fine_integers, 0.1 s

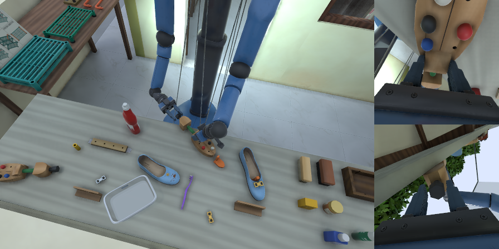R 365 -36 28, 51 86 0, -85 50 16, 40. L 453 115 53, -23 -39 -89, 86 -51 1, 48. Base. Camera 941 181 980, -49 -13 -86, -34 94 5
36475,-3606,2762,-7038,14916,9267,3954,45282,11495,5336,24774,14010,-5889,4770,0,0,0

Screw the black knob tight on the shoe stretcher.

36463,-3604,2798,-7025,14924,9281,0,45273,11507,5319,24803,14010,-5822,3787,1,11,1
